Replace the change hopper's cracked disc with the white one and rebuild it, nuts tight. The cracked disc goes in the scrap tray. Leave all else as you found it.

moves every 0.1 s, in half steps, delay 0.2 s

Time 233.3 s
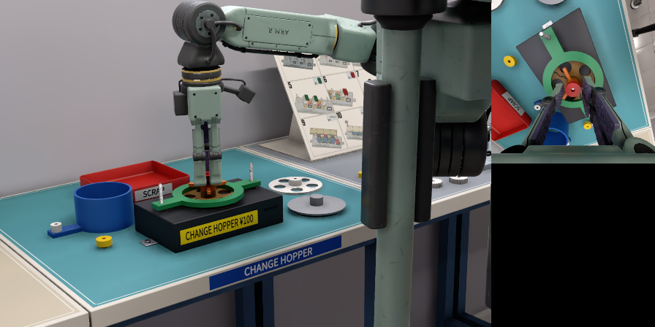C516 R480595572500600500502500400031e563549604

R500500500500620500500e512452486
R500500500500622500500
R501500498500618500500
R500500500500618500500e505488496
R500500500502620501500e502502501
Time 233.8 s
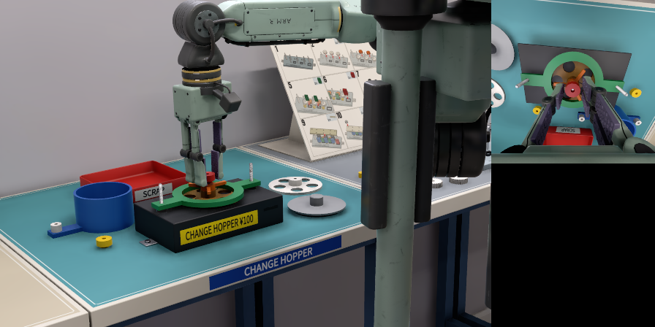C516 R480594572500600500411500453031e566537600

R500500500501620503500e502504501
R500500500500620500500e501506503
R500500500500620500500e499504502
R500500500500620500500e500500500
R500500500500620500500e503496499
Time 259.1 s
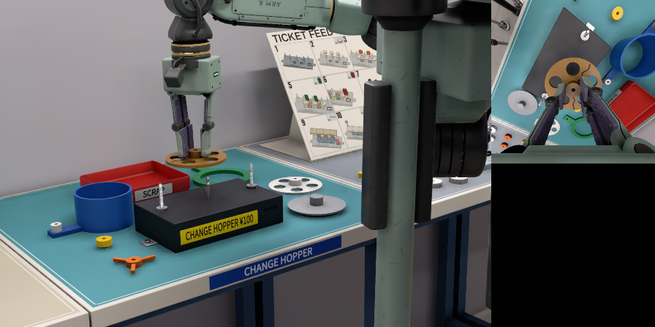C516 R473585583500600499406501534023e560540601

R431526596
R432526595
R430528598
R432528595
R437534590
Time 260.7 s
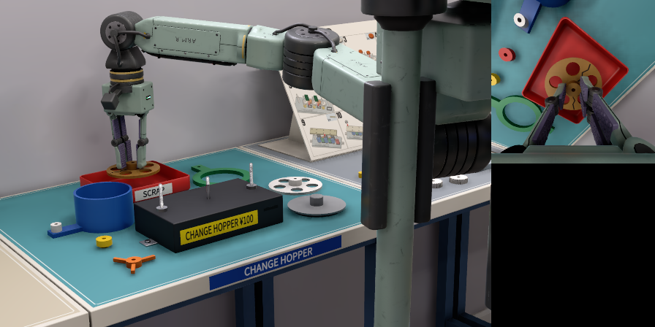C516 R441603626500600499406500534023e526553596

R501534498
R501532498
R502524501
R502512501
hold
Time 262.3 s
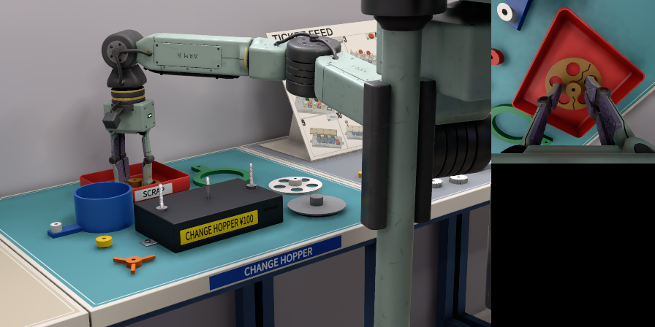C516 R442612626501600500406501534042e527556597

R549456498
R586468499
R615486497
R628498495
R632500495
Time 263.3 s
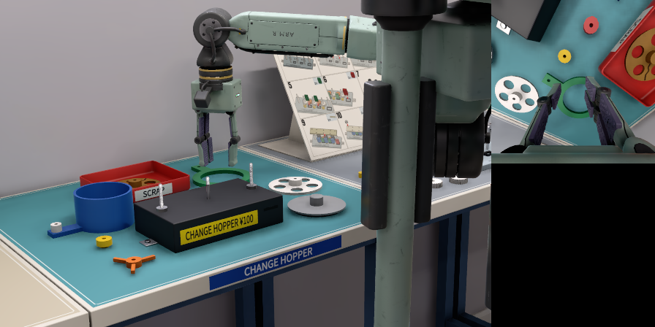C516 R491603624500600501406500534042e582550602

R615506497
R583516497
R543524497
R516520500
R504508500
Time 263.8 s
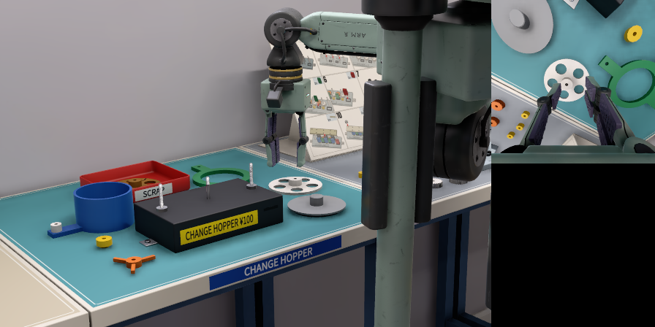C516 R519605623500600500406500534042e605553594

R500500500500500500500
hold
R500502500
R502512501
R502522504
R502526504
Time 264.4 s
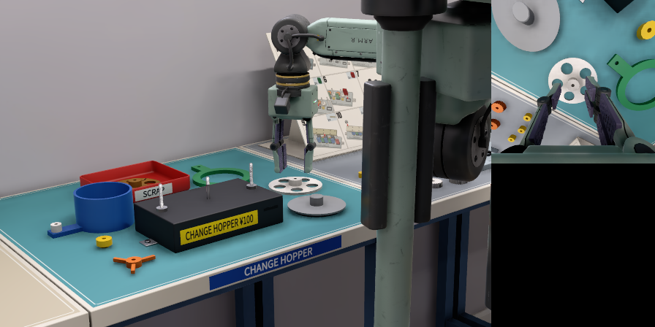C516 R520607623500600500406500533042e605553594

R501526503500500500460
R500516500500500500460
R500506500500500500460
hold
hold
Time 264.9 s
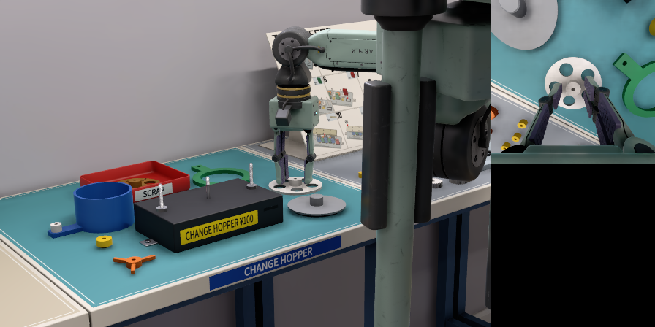C516 R520613623500600500406500534031e606556595

hold
hold
hold
hold
hold
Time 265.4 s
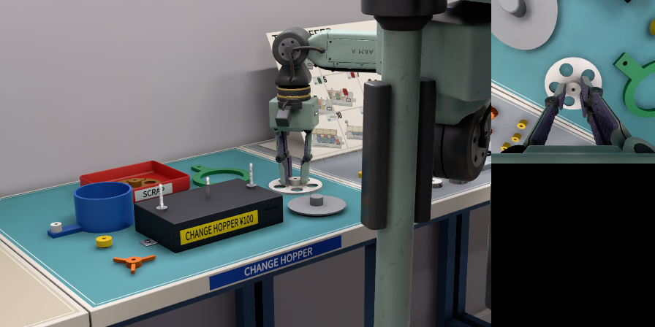C516 R520613623500600500406500534024e606556595

hold
R500490500
R498478499
R496456495
R491436488
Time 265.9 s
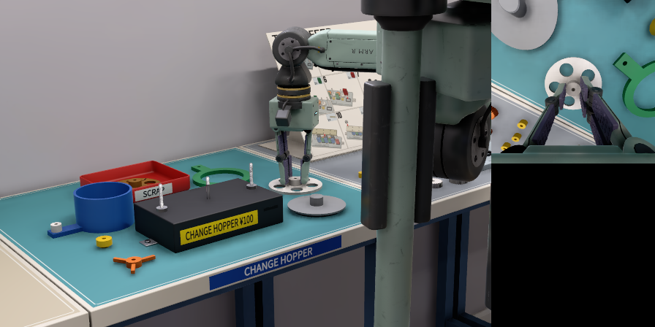C516 R520611623500600500406500534023e605555594

R476420465
R457414443
R440426424
R432442413
R428456405
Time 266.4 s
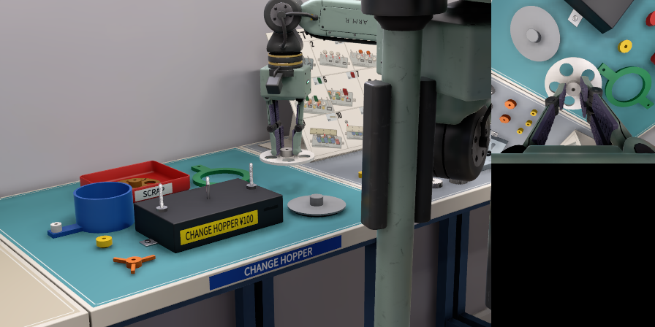C516 R513592614500600500406500534023e599543595

R426468404
R422476402
R420484399
R426502404
R435522417e420508514
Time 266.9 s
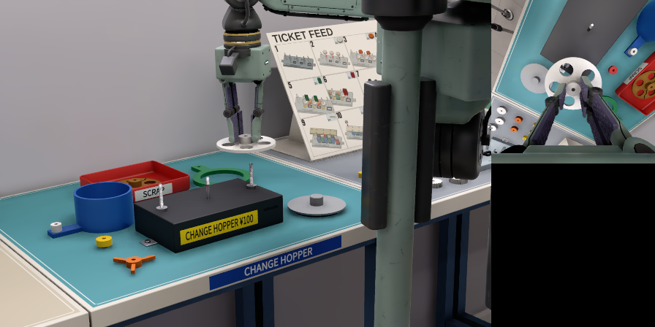C516 R493582588501600500406500534023e579533597

R457536443e440538521
R479540472e469540517
R493526492
R498508499
hold
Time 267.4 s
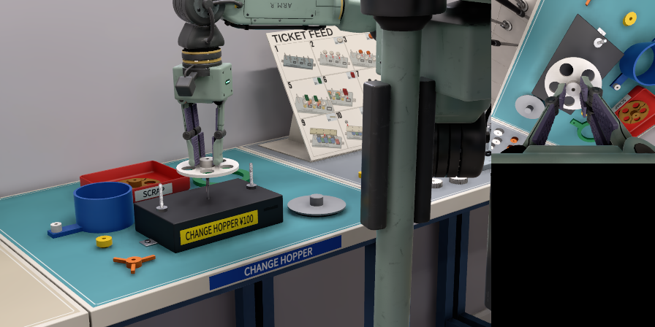C516 R481589572501600500406500534023e565538601

hold
R502506501
R503514499
R501518498
R500516500
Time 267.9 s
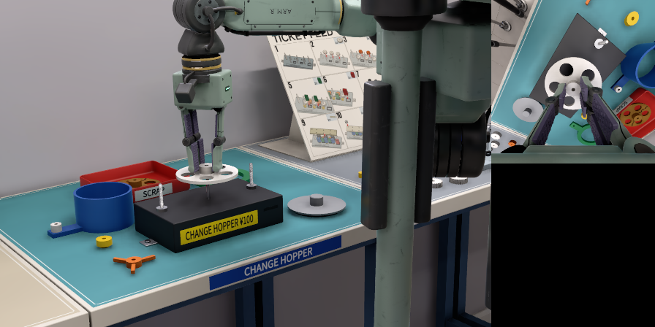C516 R481591572500600500406500534023e566539601

R499516502
R500516500
hold
R500508500
hold
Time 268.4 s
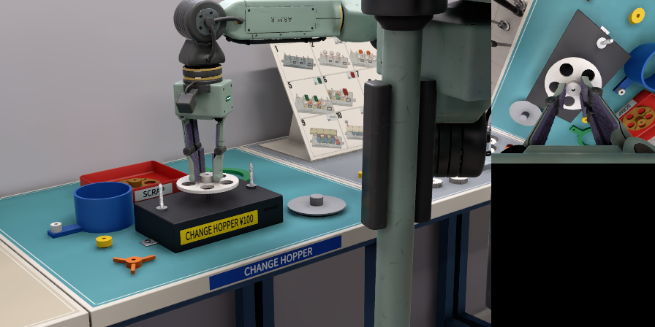C516 R481594572500600500406500534023e566540601

hold
R499506502
R499504502
R500504500
R502504497
R499504497
R496502500
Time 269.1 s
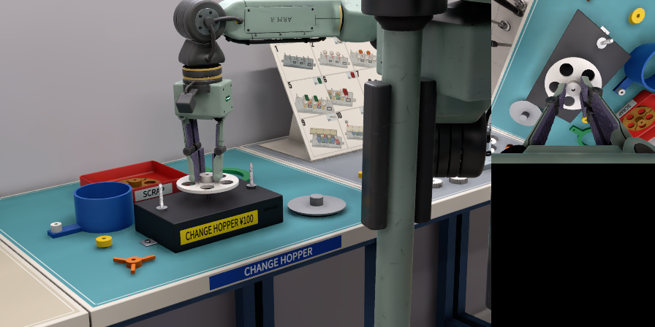C516 R481594572500600500406500534023e566540601

R499498502
R503498502
hold
R500500500
R500502500
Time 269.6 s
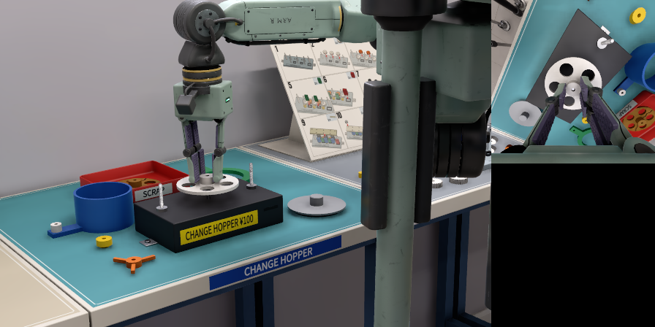C516 R481594572500600500406500534023e566540601

R500504500
hold
hold
hold
R500510500
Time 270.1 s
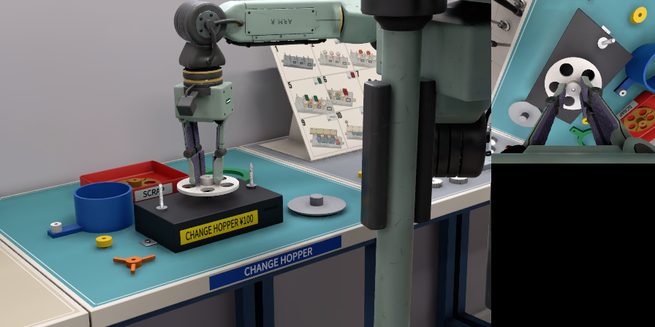C516 R481595572500600500406500534023e566540601

R500522500
R500532500
R499536502
R500514500
hold
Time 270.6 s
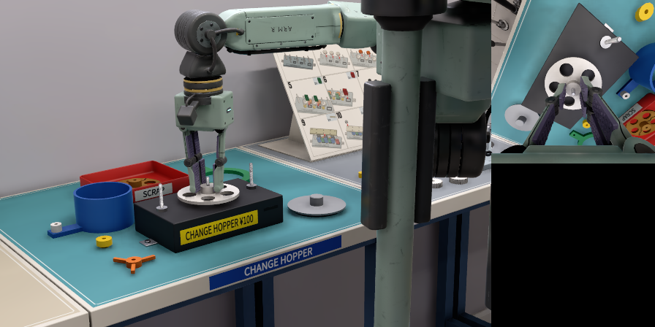C516 R481600572500600500406500533023e566543602

hold
hold
R500502500500500500518
hold
hold
hold
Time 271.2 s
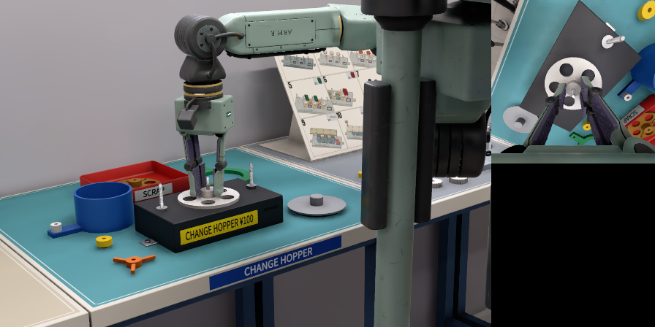C516 R481600572500600500406501534026e566543602

hold
hold
R500494500
R500482500
R503472511502500501494
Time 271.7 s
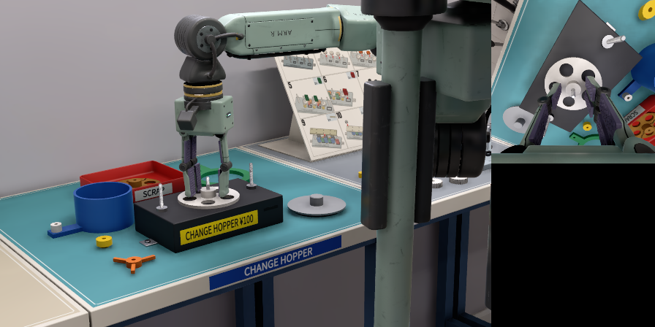C516 R481600572500600500406500534041e566543602

R506464526
R512472551
R520494581
R524510603
R526516607
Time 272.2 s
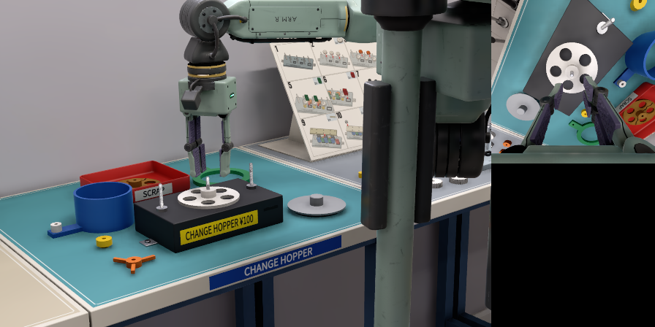C516 R483594583500600500406500534035e572542602

R526520612500500500500
R527520610
R527520610
R526522612
R524526603
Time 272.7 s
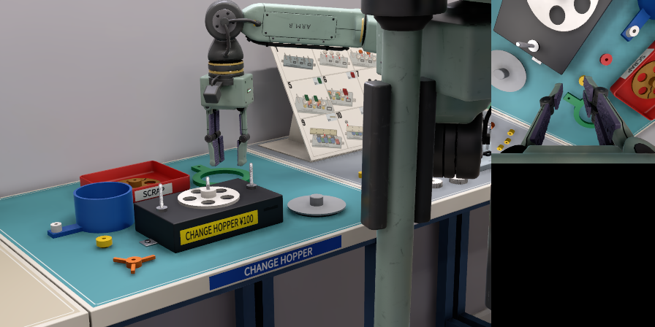C516 R490598610500600499406500533035e579547602

R521532593
R515536566
R509538537
R501526514
R500512504
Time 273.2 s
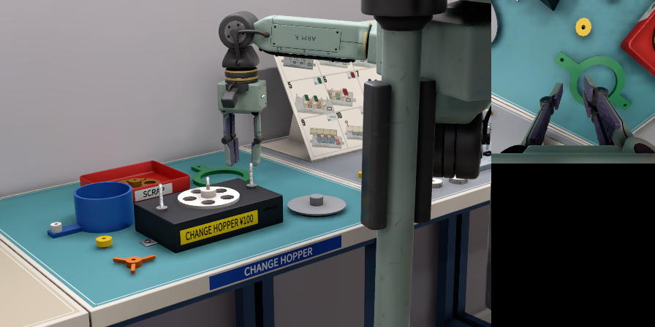C516 R496607634500600499406500533035e580554603

hold
hold
R498500499500502500500
hold
hold
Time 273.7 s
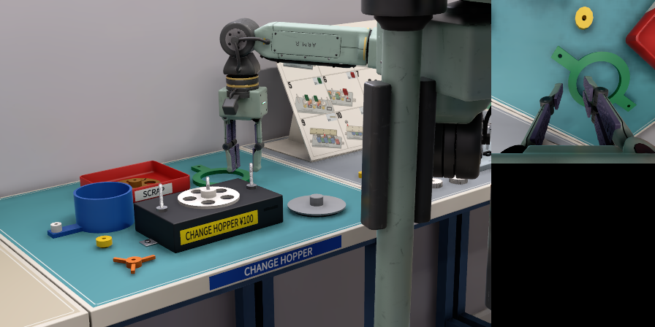C516 R496609635500600500406500534035e580555603

R498510499
R498520499
R498526499500502500500
R500524500500502500464
R500516500
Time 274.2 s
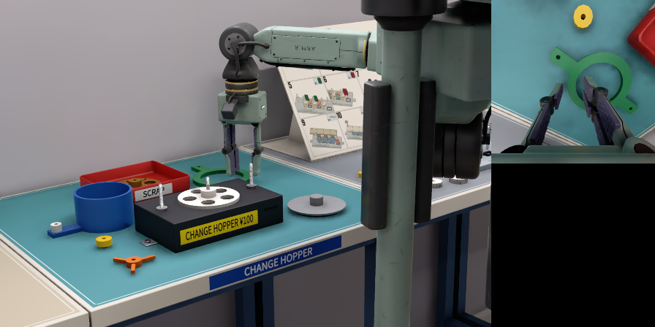C516 R495612634500600500406500535035e580557604

hold
hold
hold
hold
hold
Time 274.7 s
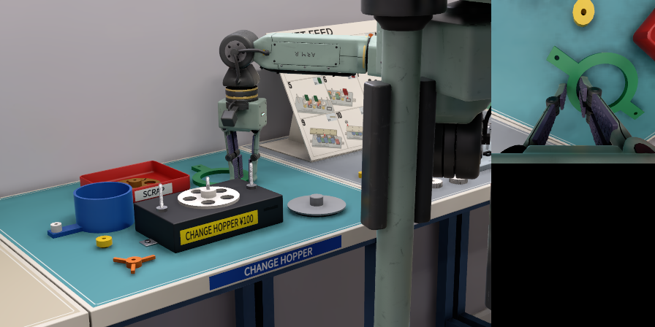C516 R495614634500600500406500535021e580558604

hold
R500498500
R500486500
R498472499500502500500
R496456491500514500500
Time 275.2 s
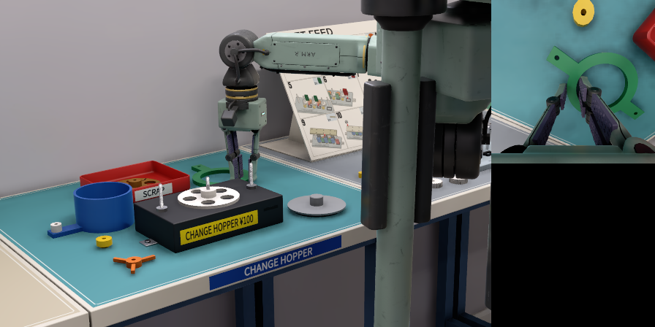C516 R495613634500600500406500535020e580557604

R495444476500528500500
R487438446500542500500
R479440416500552500500
R474448397500556500500
R471458389498558499500
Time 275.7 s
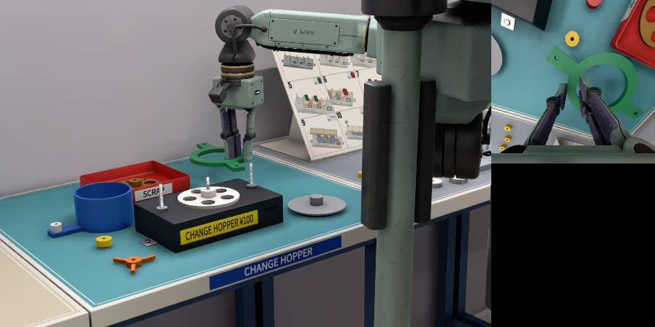C516 R492599623500600501421499561020e580548602

R471466386497558501500
R471468389497556501500
R471468386497556501500
R471468386500556500500e463478497
R469468385500558500500e453482498
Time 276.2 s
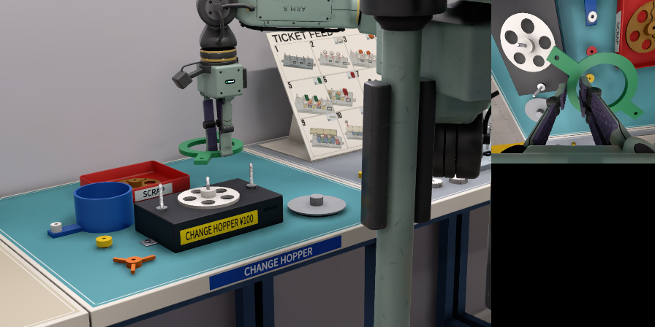C516 R485589593500600500463500593020e575535599

R471474386497558501500e444492500
R473490395497556501500e445494499
R476508405499556502500e441510503
R484526440500548500500e459512504
R491534472497538501500
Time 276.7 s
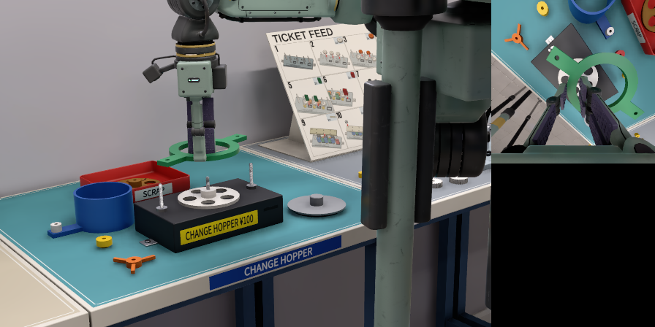C516 R477585564500600501516499599020e560533599

R498522492497522501500
R499508497
hold
hold
R501504503
R503508502
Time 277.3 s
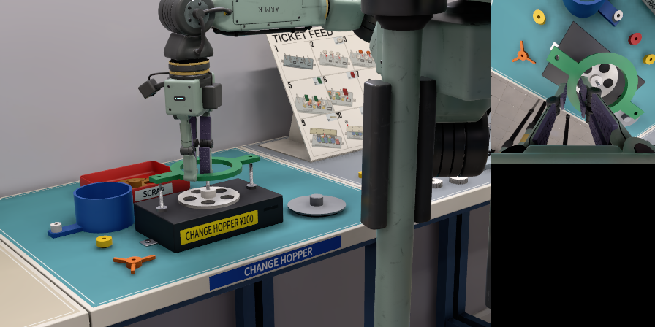C516 R476589560500600499533501594020e558534599

R502510501
R500510500503500499500
hold
hold
hold
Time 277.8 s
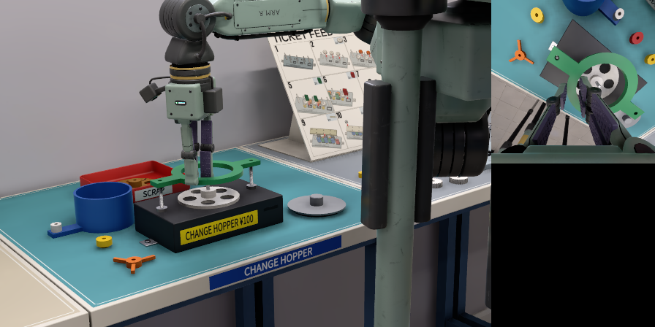C516 R477592560500600500533500594020e558535599

R500510500
R500520500
R500530500
R500534500
R500530500
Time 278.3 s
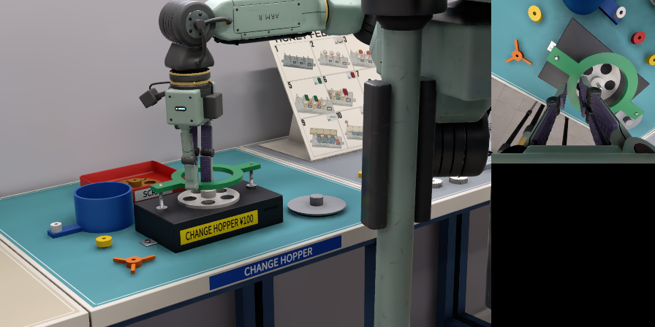C516 R476595560500600501533499594020e557536600

R500522500
R502512501
hold
R500500500500500500500
hold
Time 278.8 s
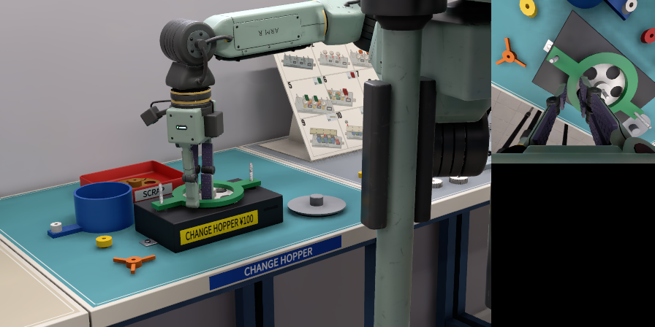C516 R477601560500600500533500594020e557538601

R500500500500500500515
hold
hold
hold
hold
hold
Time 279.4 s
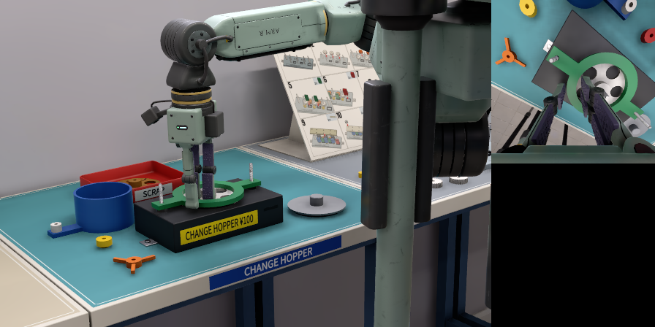C516 R477601560500600500533500594035e557538601

hold
R500492500
R498478499500498500500
R496454495500494500500
R489436487500490500500
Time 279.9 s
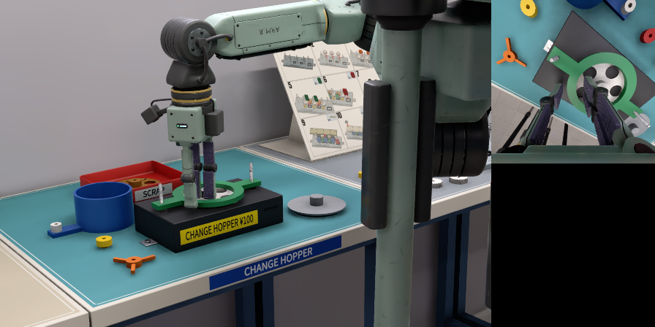C516 R476598560500600500533500595036e558537600

R473436463500484500500
R456452440500480500530e426496488
R443486423498478499500e402510485
R435516417498478499500e396510477
R437542418500478500500
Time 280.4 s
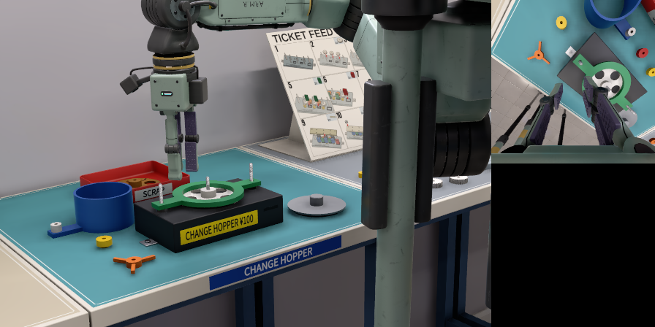C516 R468586548500600500517500598040e543534597

R443562423502478501500
R458578444499478502500
R473582466499480502500
R487570483499482502500
R495548493499486502500
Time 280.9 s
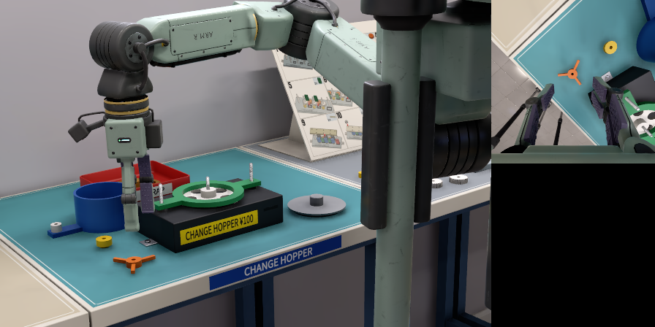C516 R454602531501600500497500600066e522540591

R499524497
hold
hold
hold
R499510502
R500522500
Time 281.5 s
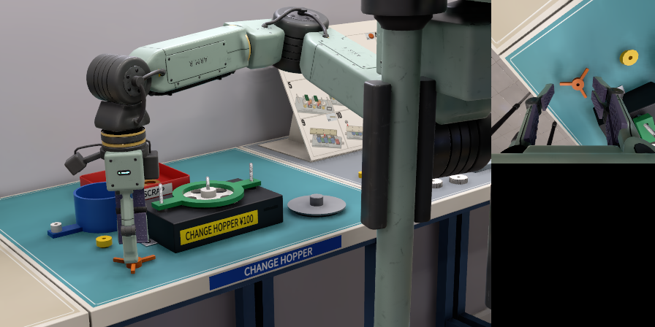C516 R454609530500600500491500600066e520544591

R500528500
R500526500500498500460
R500516500500498500460
R500506500500500500460
R500500500500500500460
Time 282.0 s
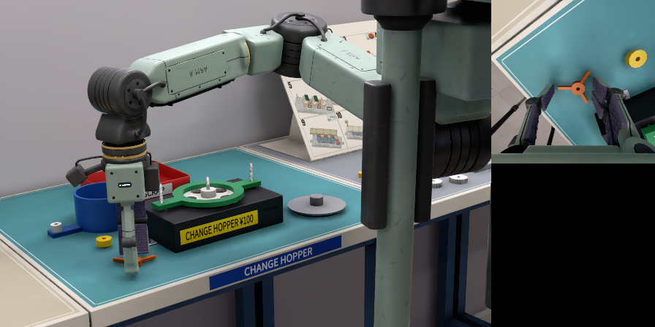C516 R454615530500600500490500600063e520547592

R500500500500500500460
R500500500500500500490
R500500500500500500490
R500500500500500500490
R500498500
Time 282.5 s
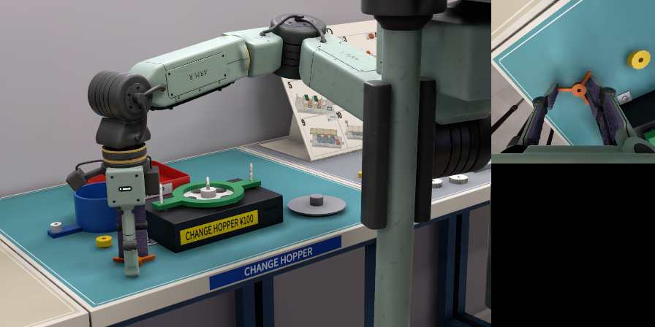C516 R454615530500600500490500600051e520547592

R500490500
R500478500
R503456502
R507436508
R517412523
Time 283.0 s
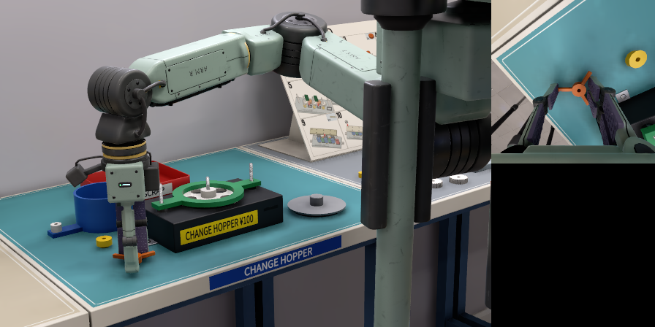C516 R454611530500600500490500600050e521544591

R527402541e549466512
R544416564
R558438584
R569464597
R570486603501498498500
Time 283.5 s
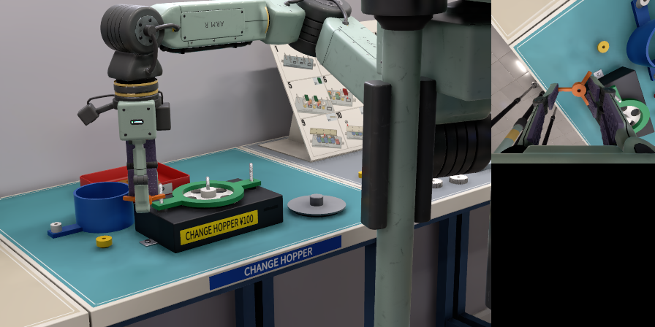C516 R461589541499600500491500600050e537536596

R570504600
R561514590
R544526564
R524532535
R508522514
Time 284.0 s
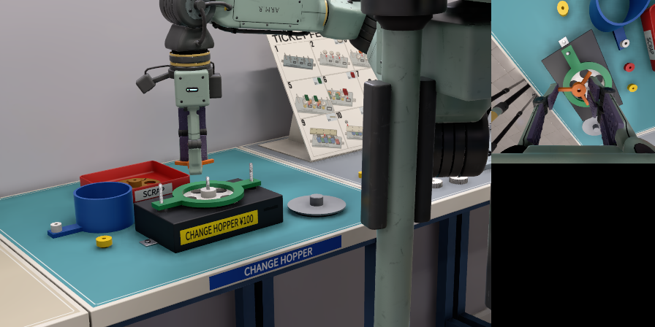C516 R479587567499600500490500599050e562542602

R502508504
hold
hold
R498506499
R497514498
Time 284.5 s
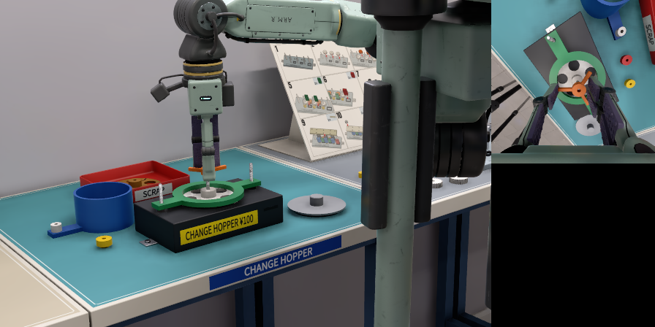C516 R481591570500600500490500599050e564544602

R497518498
R498518499e497518505
R500516500e500516504
R500514500
R501508498
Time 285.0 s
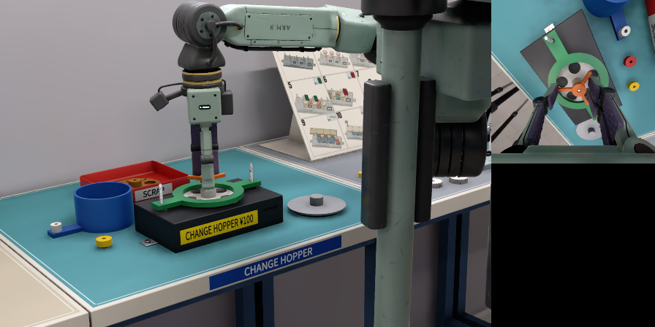C516 R481596569500600500490500599050e563547603

hold
hold
R499506502
R499504502
R500504500
R500504496
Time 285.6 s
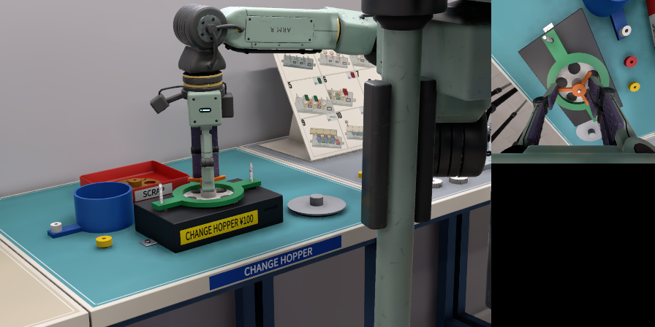C516 R481596569500600501490499599050e563547603

hold
R497502498
R500500500
R503500502
R502500501
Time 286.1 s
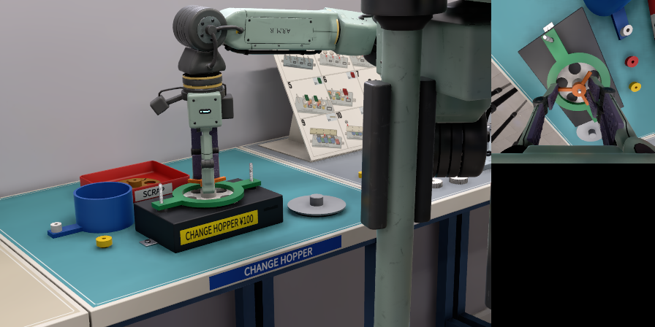C516 R481596569500600501490500599050e563547603

R498500499
hold
R498502499
hold
R500502500
